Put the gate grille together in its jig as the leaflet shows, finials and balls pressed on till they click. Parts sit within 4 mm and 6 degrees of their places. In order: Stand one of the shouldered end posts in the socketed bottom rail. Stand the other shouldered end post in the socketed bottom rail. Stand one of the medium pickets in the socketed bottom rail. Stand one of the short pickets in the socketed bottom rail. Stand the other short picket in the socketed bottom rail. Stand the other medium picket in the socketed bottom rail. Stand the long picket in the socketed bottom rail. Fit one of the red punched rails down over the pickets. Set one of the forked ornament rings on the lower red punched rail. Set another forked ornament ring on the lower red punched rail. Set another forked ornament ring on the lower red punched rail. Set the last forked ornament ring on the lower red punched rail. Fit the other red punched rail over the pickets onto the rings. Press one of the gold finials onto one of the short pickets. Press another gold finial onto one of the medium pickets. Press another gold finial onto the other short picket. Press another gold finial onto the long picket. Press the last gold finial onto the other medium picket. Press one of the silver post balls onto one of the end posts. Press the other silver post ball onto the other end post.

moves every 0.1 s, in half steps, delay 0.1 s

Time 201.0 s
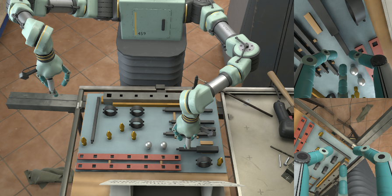C551 R414728450500600500487500599046t500469647i527516647m474515647e381680512 L534772421500600500498500400027t500522647i519489647m481489647e586707470

hold
L501498501
L504498501
hold
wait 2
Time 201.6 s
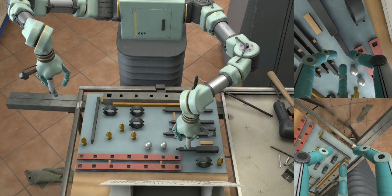C551 R414728450500600500487500599046t500469647i527516647m474515647e381681512 L534772421500600500498500400027t500522647i519489647m481489647e587707470

hold
L501510501
L500522503
L502536504
L502542504
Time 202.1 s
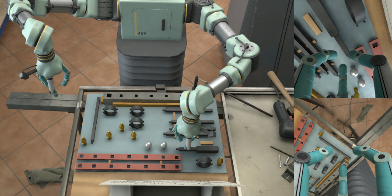C551 R414728450500600500487500599046t500469647i527516647m474515647e381681512 L534774421500600500498500400027t500522647i519489647m481489647e587709469

L502544504
L502542504
L502534504
L500526503t500495500i497502500m504503500
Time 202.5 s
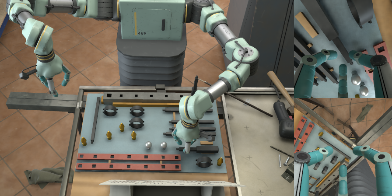C551 R414728450500600500487500599046t500469647i527516647m474515647e382681512 L534781421500600500498500400027t500522647i519489647m481489647e587713469

L501516501i496503500m505503500
L501508501t500494500
Lt500494500i496503500m506503500
Lt500499500i496502500m505503500
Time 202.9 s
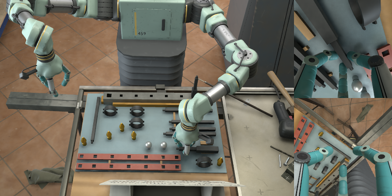C551 R414728450500600500487500599046t500469647i527516647m474515647e381681512 L534784421500600500498500400019t500517647i515491647m485491647e586715469

Li499500500m506504499
Lm506505499
Lm506505499
Lt500499499i501500500m506505499
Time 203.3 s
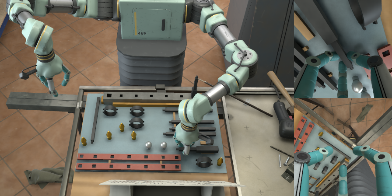C551 R414728450500600500487500599046t500469647i527516647m474515647e381681512 L534785421500600500498500400015t500518648i514492647m490493648e586715469

Lt500497499i499501500
Lt500487494i487508493m514509490
Lt500477488i475514483m524515480
Lt500470482i470518475m530520470
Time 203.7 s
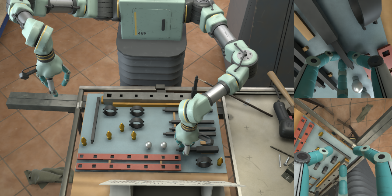C551 R414728450500600500487500599046t500469647i527516647m474515647e381681512 L534785421500600500498500400008t500517647i509494645m496494646e587715469

Li475516479m526520474
L503496503i474516478m525521475
L504486504
L509472503
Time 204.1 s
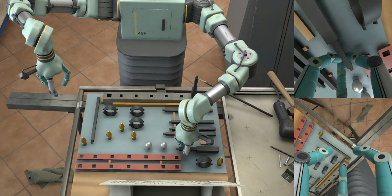C551 R414728450500600500487500599046t500469647i527516647m474515647e382681512 L534785421499600500498500400005t500516646i507494644m497494645e587715469

L511454502500500503500
L518440501500500506500
L526428502500500508500
L533424503500500508500m524522475
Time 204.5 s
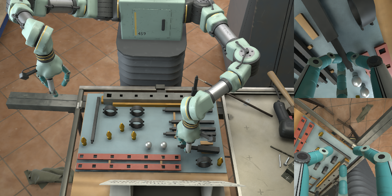C551 R414728450500600500487500599046t500469647i527516647m474515647e381680512 L536778421498600500498500400005t500516646i507494644m497494645e590711470

L541422503500500508500
L550422503500500508500m527520473
L562424501499500510500i475516478
L574428501500500511500
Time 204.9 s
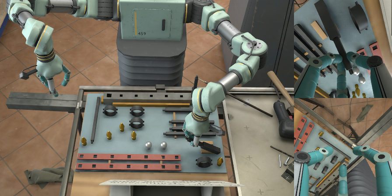C551 R414728450500600500487500599046t500469647i527516647m474515647e381680512 L542766421493600500498500400005t500516646i507494644m497494645e596705474

L581436502500500514500
L584444502501500520500
L579454503499498527500
L572458502501500534500
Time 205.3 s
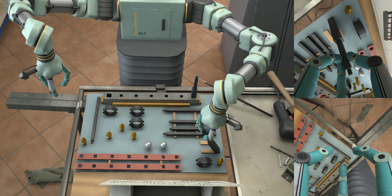C551 R414728450500600500487500599046t500469647i527516647m474515647e381681512 L554757421484599500498500400005t500516646i507494644m498494645e606702480

L564454502500500541500
L558446503500500544500
L552430503500500547500
L547418503501500545500
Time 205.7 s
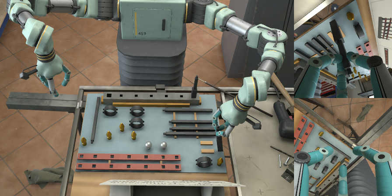C551 R415728450500600500487500599046t500469647i527516647m474515647e381681512 L564750421462593501498500400005t500516646i507494644m498494645e615705486

L538416503500500541500
L530424503500500533500
L520448505499500521500
L510470504
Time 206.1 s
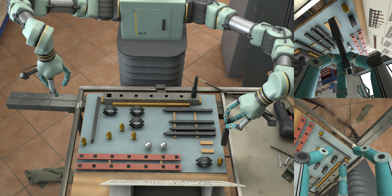C551 R415728450500600500487500599046t500469647i527516647m474515647e381681512 L570737421443582501498500400005t500516646i507494644m498494645e618704489

hold
hold
hold
hold
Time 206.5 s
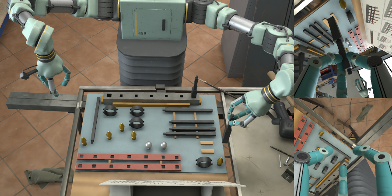C551 R415728450500600500487500599046t500469647i527516647m474515647e382681512 L571735421440580501498500400005t500516646i507494644m498494645e618704489

hold
L499494504
L497494506
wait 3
L478496515
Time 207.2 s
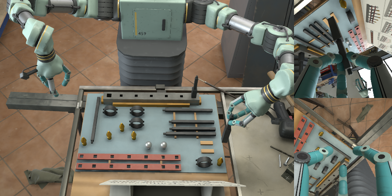C551 R415728450500600500487500599046t500469647i527516647m474515647e382681512 L570735421440580501498500400005t500516646i507494644m498494645e618704489

L453496530500498500500
L422498548
L400496560
L387498567
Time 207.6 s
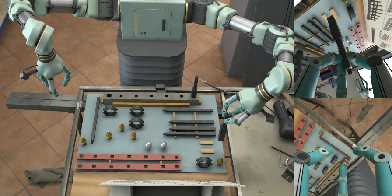C551 R415728450500600500487500599046t500469647i527516647m474515647e382681512 L563735425441581501499500400005t500516646i507494644m498494645e620705491

L380496571500498503500
L376496573
L376498573
L376498573500498500500
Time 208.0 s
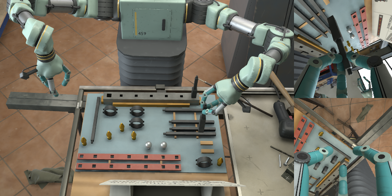C551 R415728450500600500487500599046t500469647i527516647m474515647e382681512 L544736436440580500500500400005t500516646i507494644m498494645e620707490

L378498574500498500500
L378498574
L378496574500498503500
L378496572
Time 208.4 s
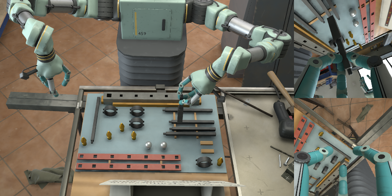C551 R415728450500600500487500599046t500469647i527516647m474515647e382681512 L524736447441581499501500400005t500516646i507494644m498494645e615707485

L379498573501498501500
L379498573501498501500
L379498573e416482452
L379498573499498501500
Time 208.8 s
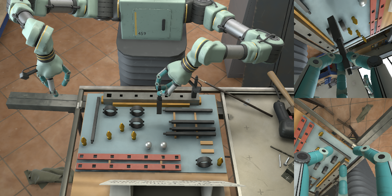C551 R414728450500600500487500599046t500469647i527516647m474515647e382680512 L504737458440580499502501400005t500516646i507494644m498494645e604706478

L379498573499498501500
L379498573
L379498573501498501500
L379496573
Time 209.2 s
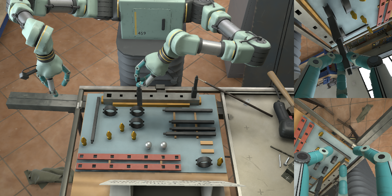C551 R414728450500600500487500599046t500469647i527516647m474515647e381680512 L485737469440580498503500400005t500516646i507494644m498494645e587702471

L382498573501498501500
L387500570
L397504562499498501500
L419514551499498501500
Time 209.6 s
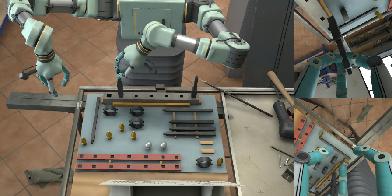C551 R414728450500600500487500599046t500469647i527516647m474515647e381680512 L465738480440580498504501400005t500516646i507494644m498494645e566699467

L444522536
L471526522
L490526510
hold
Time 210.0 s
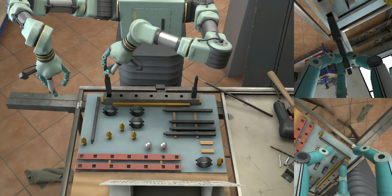C551 R414728450500600500487500599046t500469647i527516647m474515647e382680512 L456741486440580497505501400005t500516646i507494644m498494645e558701466

L503508503
hold
hold
hold
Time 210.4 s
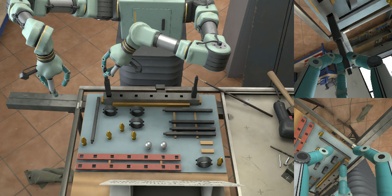C551 R414728450500600500487500599046t500469647i527516647m474515647e382680512 L456744486440580497505501400005t500516646i507494644m498494645e558702466

hold
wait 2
L507496501
L507496501
L507496501
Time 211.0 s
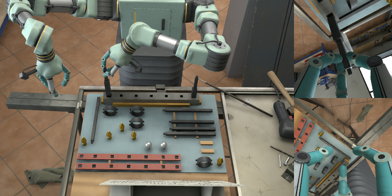C551 R414728450500600500487500599046t500469647i527516647m474515647e382680512 L456744486440580497505501400005t500516646i507494644m498494645e558702466

hold
hold
hold
L506496503
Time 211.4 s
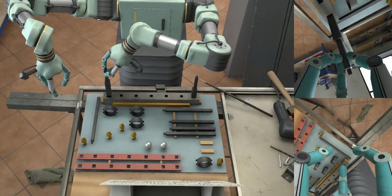C551 R414728450500600500487500599046t500469647i527516647m474515647e382680512 L456744486440580498505501400005t500516646i507494644m498494645e558702466

L510498501500502500500
L513502501500504500500
L514504502
L511506502
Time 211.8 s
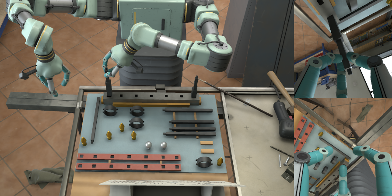C551 R414728450500600500487500599046t500469647i527516647m474515647e382680512 L457744485440580499504501400005t500516646i507494644m498494645e560703466

L509508503
L504508501
L503508503
hold
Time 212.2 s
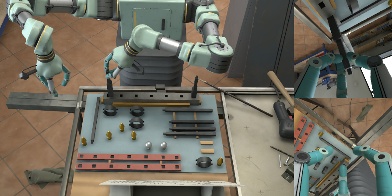C551 R414728450500600500487500599046t500469647i527516647m474515647e382680512 L458746485440580499503501400005t500516646i507494644m498494645e560704465

L503502503
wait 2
L503498503
L503494503
L503490503e501492501
L500486503e501488501
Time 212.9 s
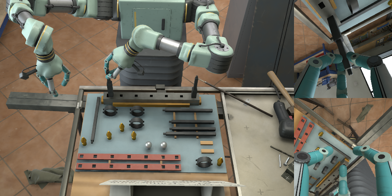C551 R414728450500600500487500599046t500469647i527516647m474515647e382680512 L458746485440580499503501400005t500516646i507494643m498494645e560704465

L500482503
L502482504
hold
hold
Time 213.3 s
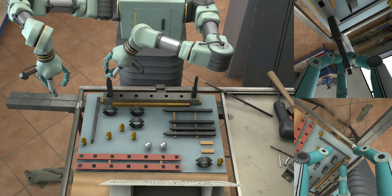C551 R414728450500600500487500599046t500469647i527516647m474515647e382680512 L458744485440580499503501400005t500516646i507494643m498494645e560702466

hold
hold
L501496501
L499498501500502500500
L499500501
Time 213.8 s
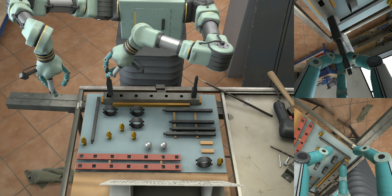C551 R414728450500600500487500599046t500469647i527516647m474515647e382680512 L458744485440580499503501400005t500516646i507494643m498494645e560702466

L497502503
L500504503
L500508503
L503510503
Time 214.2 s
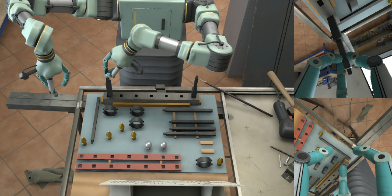C551 R414728450500600500487500599046t500469647i527516647m474515647e382680512 L457745485440580499502501400005t500516646i507494643m498494645e560703466

L503510503
hold
hold
hold
L503498503
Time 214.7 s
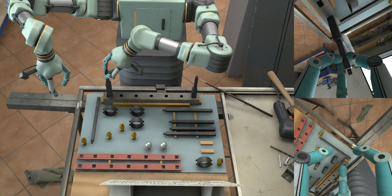C551 R414728450500600500487500599046t500469647i527516647m474515647e382680512 L457746485440580499502501400004t500516646i507494643m497494645e560704465

L503494503
L503490503
L503486503
L503482503
L503482503
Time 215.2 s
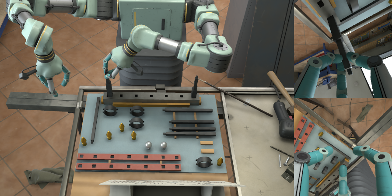C551 R414728450500600500487500599046t500469647i527516647m474515647e382680512 L457745485440580499502501400005t500516646i507494643m498494645e560703466

hold
hold
hold
hold
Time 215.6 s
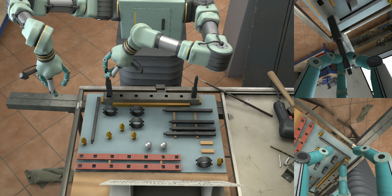C551 R414728450500600500487500599046t500469647i527516647m474515647e382680512 L457744485440580499502501400005t500516646i507494643m498494645e560702466

L500496503500498500500
L496498504500496500500
L495502506500494500500
L495504506500492500500
L496506504
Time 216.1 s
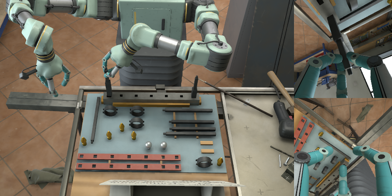C551 R414728450500600500487500599046t500469647i527516647m474515647e382680512 L456744485440580498505501400005t500516646i507494643m498494645e558702466

L500508503
L503510503
L503508503
L503504503
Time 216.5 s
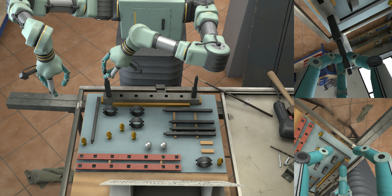C551 R414728450500600500487500599046t500469647i527516647m474515647e382680512 L456746485440580497507501400005t500516646i507494643m498494645e558703465

L503500503
hold
hold
hold
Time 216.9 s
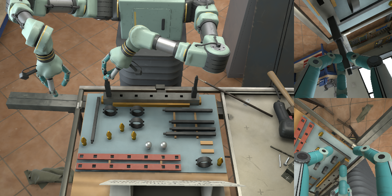C551 R414728450500600500487500599046t500469647i527516647m474515647e382680512 L456747485440580497507501400005t500516646i507494643m498494645e557704465

L506500503499500501500
L506506503500500503500
L509514503
L509520503500500506500
L509524503
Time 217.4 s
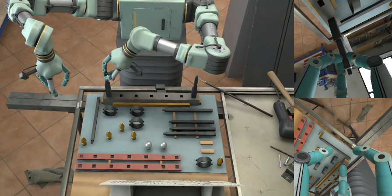C551 R414728450500600500487500599046t500469647i527516647m474515647e382680512 L456749485439579497507501400005t500516646i507494643m498494645e559706465

L506526503
L503522503
L503518503t500479488i480513485m521516482
L503512503t500492497i493505496m508506495
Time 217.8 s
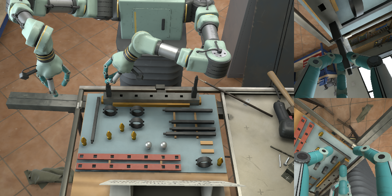C551 R414728450500600500487500599046t500469647i527516647m474515647e382680512 L456754485438578497507502400005t500516646i507494644m498494645e559710465

L503504503t500501500i501500500m499500500
Lt500502500i502499500m498499500
Lt500503499i502498499m497499499
Lt500503499i503498499m497498499
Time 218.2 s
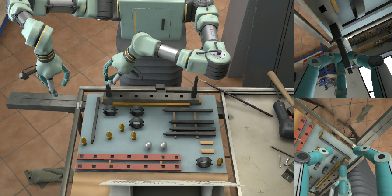C551 R414728450500600500487500599046t500469647i527516647m474515647e382680512 L456755486438578497506502400011t500519647i510493644m495493646e559711464

Lt500511499i510494501m483492500
Lt500509500i511495503m481493501
Lt500504500i510496502m485495501
Li506498502m493499501
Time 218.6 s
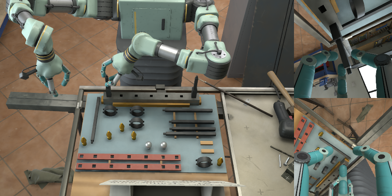C551 R414728450500600500487500599046t500469647i527516647m474515647e382680512 L456755485438578497507502400035t500528646i520488646m479486646e560711464

hold
L503498506
L502498507
hold
hold
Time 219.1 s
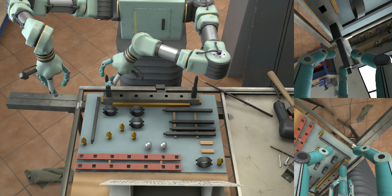C551 R414728450500600500487500599046t500469647i527516647m474515647e382680512 L457755486438578497507501400036t500527646i522487647m477487646e559711464

hold
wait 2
R488502522500506500500 L503486503
R472508545500512500500 L503472503
R450516574500520500500 L503446503
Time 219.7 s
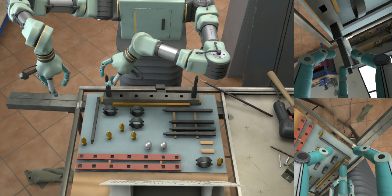C551 R414728451500600500488500599046t500469647i527516647m474515647e380681514 L457754486438578497507502400036t500527646i522487647m477487646e559710465

R435522595500526500500 L506430503500500497500
R427526607500528500500 L521432498500502494500e514442511
R425526608500530500500 L541448495500502489500t500496500i496502500m503502500e530444512
R435524598500526500500 L569482485501502482500t500495500m504502500e547460511
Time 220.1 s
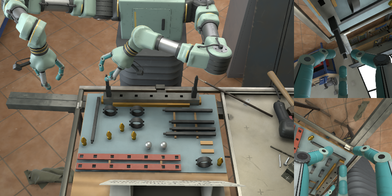C551 R403732466500600500502500600046t500469647i527516647m474515647e369688529 L458745486440580497506501400036t500527646i522487647m477487646e561701466

R450518579501522501500 L591512479499502475500m504502500
R469512550501514501500 L608538476499504469500t500497499i496502498m504502499
R485504527 L615550474499504466500t500492497i489506495m510506496
R496500510 L618556474500504465500t500498499i497502499m502501499
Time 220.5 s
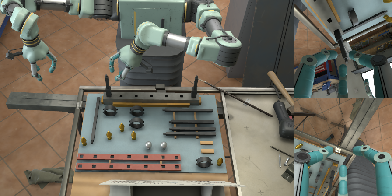C551 R395735477500600500514500599046t500469647i527516647m474515647e364694539 L472747482451587498505500400026t500521646i518490646m482489646e571698468

L617558472500504465500t500495499i494504498m506503498
L617558475500504465500t500504502i506497503m495498502
L617558475499504466500m496498502
L617558475500504465500
